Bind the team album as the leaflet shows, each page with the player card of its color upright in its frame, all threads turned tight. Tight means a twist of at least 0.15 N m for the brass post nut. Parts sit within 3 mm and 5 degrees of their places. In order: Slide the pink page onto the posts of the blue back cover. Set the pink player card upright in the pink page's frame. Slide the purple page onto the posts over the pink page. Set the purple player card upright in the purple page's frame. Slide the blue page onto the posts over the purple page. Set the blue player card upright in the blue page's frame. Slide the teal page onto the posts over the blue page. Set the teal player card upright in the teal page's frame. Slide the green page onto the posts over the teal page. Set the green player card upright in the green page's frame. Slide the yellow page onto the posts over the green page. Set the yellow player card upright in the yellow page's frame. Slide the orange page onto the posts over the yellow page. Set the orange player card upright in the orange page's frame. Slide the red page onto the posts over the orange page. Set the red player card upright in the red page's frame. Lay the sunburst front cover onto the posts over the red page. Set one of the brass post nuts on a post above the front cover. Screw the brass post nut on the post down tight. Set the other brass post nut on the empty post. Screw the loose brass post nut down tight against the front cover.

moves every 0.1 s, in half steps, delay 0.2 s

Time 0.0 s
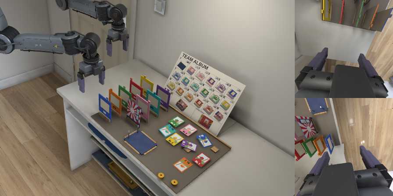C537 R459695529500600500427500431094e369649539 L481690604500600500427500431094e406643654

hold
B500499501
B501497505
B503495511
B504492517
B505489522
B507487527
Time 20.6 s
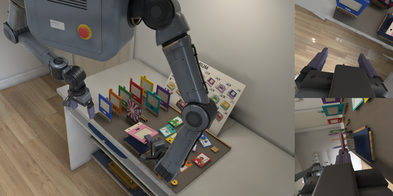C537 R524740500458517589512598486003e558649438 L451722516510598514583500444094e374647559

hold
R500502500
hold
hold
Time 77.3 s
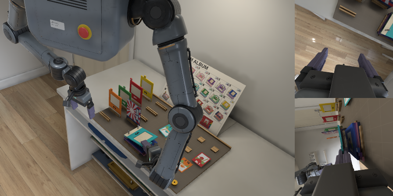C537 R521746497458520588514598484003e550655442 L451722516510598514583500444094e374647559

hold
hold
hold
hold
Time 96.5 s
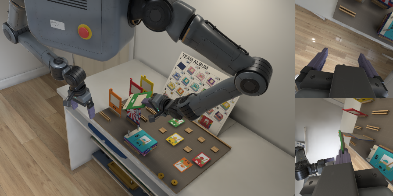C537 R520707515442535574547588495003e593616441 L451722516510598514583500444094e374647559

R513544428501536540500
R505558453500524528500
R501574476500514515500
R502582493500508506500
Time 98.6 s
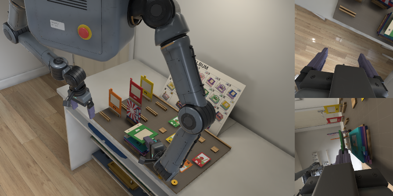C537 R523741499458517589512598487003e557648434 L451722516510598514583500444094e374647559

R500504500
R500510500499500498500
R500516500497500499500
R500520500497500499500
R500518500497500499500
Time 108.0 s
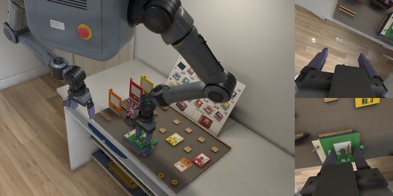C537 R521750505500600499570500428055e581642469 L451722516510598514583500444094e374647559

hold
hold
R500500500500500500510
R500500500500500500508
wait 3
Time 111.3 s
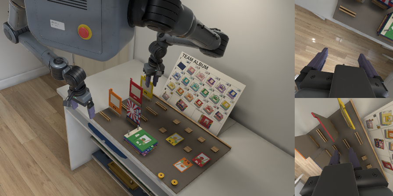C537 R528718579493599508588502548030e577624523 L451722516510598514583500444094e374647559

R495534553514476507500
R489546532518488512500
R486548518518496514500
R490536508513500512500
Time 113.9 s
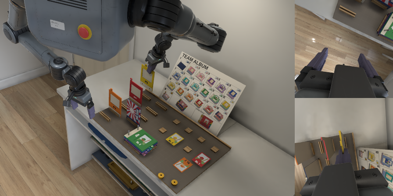C537 R525705597478595523573500569003e581618522 L451722516510598514583500444094e374647559

R504438455499518520500
R506476429501528534500
R508506400501538547500
R509520380500544556500
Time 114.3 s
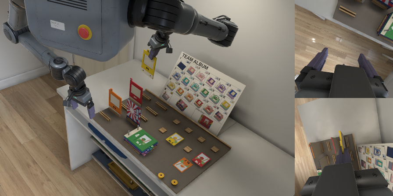C537 R526688590471592525579508561003e591615510 L451722516510598514583500444094e374647559

R506526369502548559500e544490306
R506528367503550561500e527466317
R503528366503550561500e511456343
R500530364502550559500e500456375
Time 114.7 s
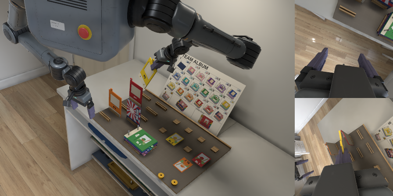C537 R527692564447574540584543533003e601613471 L451722516510598514583500444094e374647559

R498530363504550559500e490472409
R496532364504552559500
R493534363502552559500
R490534364502550559500
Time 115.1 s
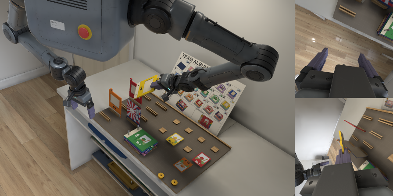C537 R527698534439547563563577504003e599607449 L451722516510598514583500444094e374647559

R487534378502544553500
R485536396502538544500
R488548427501528530500
R491564454500516517500
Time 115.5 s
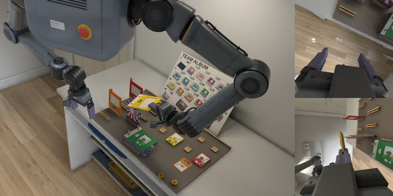C537 R525705507450522584525596489003e588620437 L451722516510598514583500444094e374647559

R495580481501508508500
R496588495
R498586501
R500580500e439560513
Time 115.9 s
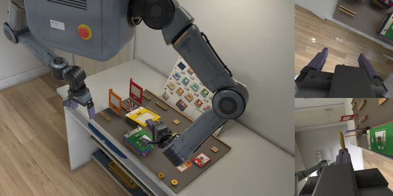C537 R524719498457516589512599488003e574635433 L451722516510598514583500444094e374647559

R500560500
R501538502
R502518499
hold
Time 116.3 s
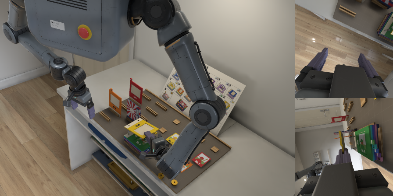C537 R523734499457516589512599488003e562646436 L451722516510598514583500444094e374647559

hold
R500508500498502501500
R500514500497502499500
R500516500499502498500
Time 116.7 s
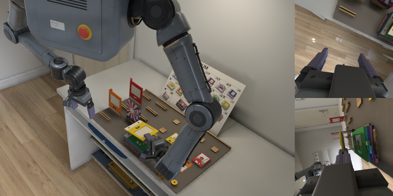C537 R524736499458517589512598487003e561646436 L451722516510598514583500444094e374647559

R502516499
R500514500
R498514501
hold
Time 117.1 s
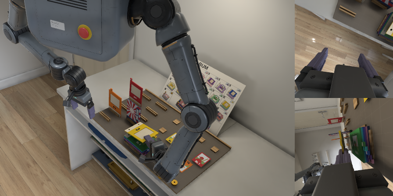C537 R524739498459516590512599488003e557649436 L451722516510598514583500444094e374647559

hold
hold
hold
R500504500
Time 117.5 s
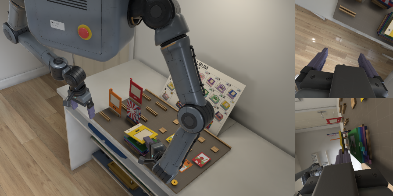C537 R524741499459518589512598486003e557649437 L451722516510598514583500444094e374647559

R502508499
R502514499
R502520499
R500520500
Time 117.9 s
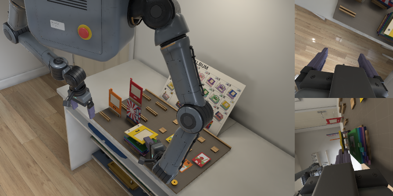C537 R524742499458517589512598487003e555651437 L451722516510598514583500444094e374647559

R499518498497502497514
hold
hold
hold
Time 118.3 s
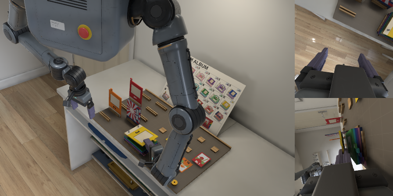C537 R523745498459516590511599488003e550653438 L451722516510598514583500444094e374647559

hold
hold
hold
hold
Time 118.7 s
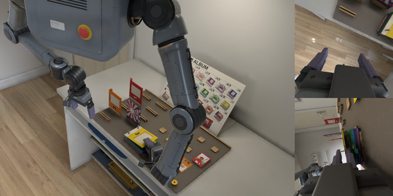C537 R524745498459517590512598487017e551653438 L451722516510598514583500444094e374647559

R505500490
R511500479
R515498468
R517488466
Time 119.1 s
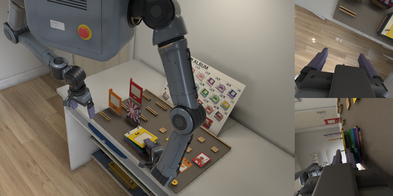C537 R525745496459517589512598487017e550652437 L451722516510598514583500444094e374647559

R512464476
R509440494497500497500
R515450511488498492500e609438504
R526478522474494484540e612436529
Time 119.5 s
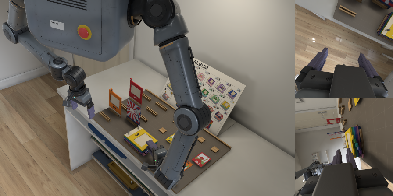C537 R527738492459519589513598486017e560645432 L451722516510598514583500444094e374647559

R538508537457492474540e619422546
R550526545443488464540
R561532551433486460540
R566532553429484457540
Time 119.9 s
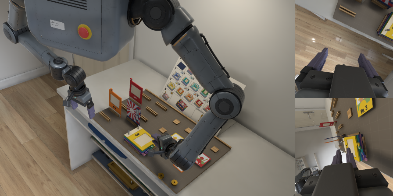C537 R536738499461552576533585459023e585629441 L451722516510598514583500444094e374647559

R564530548429484457535
R563526546433486460500
R561522545438488462500
R557518542445488464500
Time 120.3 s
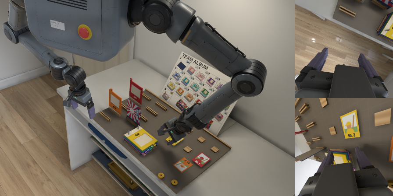C537 R550745509479592534560540430072e596619453 L451722516510598514583500444094e374647559

R546512534457492472500
R528506523472496483500
R513504512486498491500
hold
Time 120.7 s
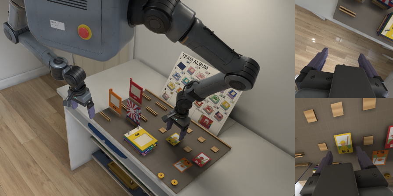C537 R560747516498600502569503428072e594626467 L451722516510598515583500444094e374647559

hold
hold
hold
R498506501
R500512500
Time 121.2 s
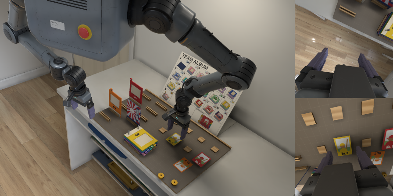C537 R561747516500600500570500428072e594627469 L451722516510598514583500444094e374647559

R500520500500502500500
R498528501
R497534503
R498532501e489516515
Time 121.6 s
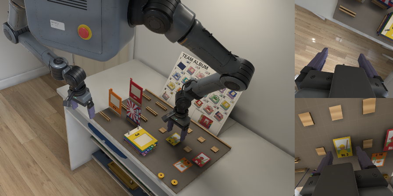C537 R560752516499600500569500428072e592630470 L451722516510598514583500444094e374647559

R500522500
R501512502
R500506500
hold
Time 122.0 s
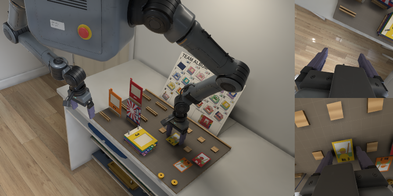C537 R560757517500600500569500428072e590632472 L451722516510598514583500444094e374647559

hold
R500500500500500500460
R500500500500500500460
R500500500500500500460
R500500500500500500460
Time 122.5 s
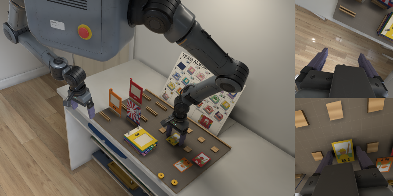C537 R560757517499600500569500428070e590632472 L451722516510598514583500444094e374647559

R500500500500500500460
R500500500500500500490
R500500500500500500490
R500500500500500500490
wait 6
R500480500
R498458501
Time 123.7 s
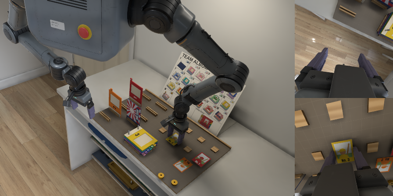C537 R560757517499600500569500428055e590632472 L451722516510598514583500444094e374647559

R495438498
R481430497
R460446490
R433468483
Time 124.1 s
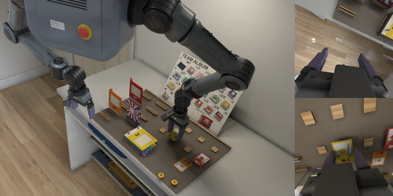C537 R558745516500600500569500428055e594626469 L451722516510598514583500444094e374647559

R405478477e488520507
R391480474
R395480475
R407484476
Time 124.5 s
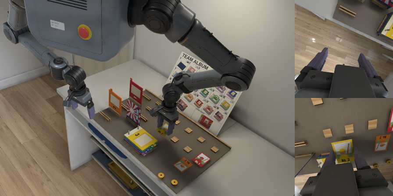C537 R539738512500600500569500428055e592630469 L451722516510598514583500444094e374647559

R431494484
R455508490500498500500
R479522495
R495530498
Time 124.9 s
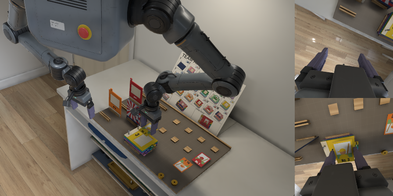C537 R524737508500600500569500428055e586637470 L451722516510598514583500444094e374647559

R500520500
hold
R500502500
hold
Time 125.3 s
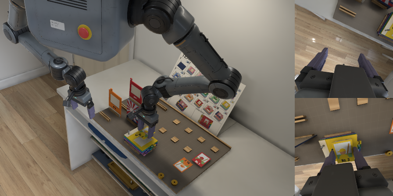C537 R523741508500600500570500428055e585638471 L451722516510598514583500444094e374647559

R499502498
R495512493500502500500e498502505
R489524489
R490526491
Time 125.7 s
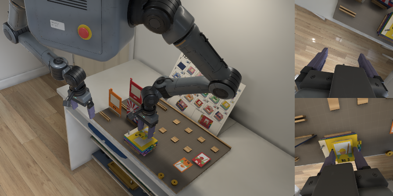C537 R522743507500600500569500428055e585639471 L451722516510598514583500444094e374647559

R493520494
R499518496
R499516498
R500512500
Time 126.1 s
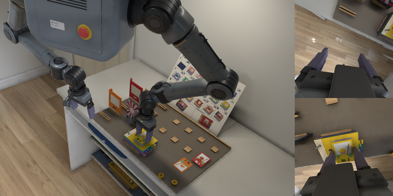C537 R521748506500600500569500427055e583640471 L451722516510598514583500444094e374647559

R501506502
R500502500498502501500
hold
R498500501500500500500
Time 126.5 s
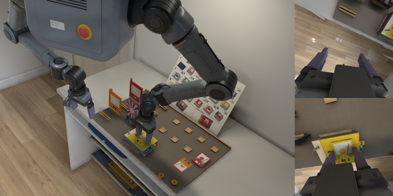C537 R521749505499600500568500427055e582641471 L451722516510598514583500444094e374647559

hold
R500500500
R500500500500500500510
R500500500500500500508
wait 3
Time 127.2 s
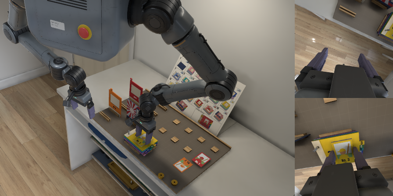C537 R521749505499600500568500427055e582641471 L451722516510598514583500444094e374647559

hold
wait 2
R500488500
R500472500
R502448499
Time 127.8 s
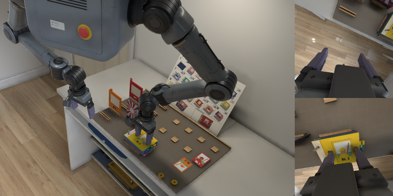C537 R521749505499600499568500427063e582641471 L451722516510598514583500444094e374647559

R503432501
R501454502e505494479
R500484500e488508464
Re477516453
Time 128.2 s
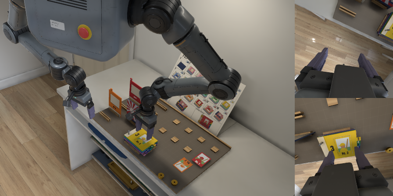C537 R521737506499600500568500427063e585638468 L451722516510598514583500444094e374647559

Re474518450
Re471516449
Re469516450
Re466516451
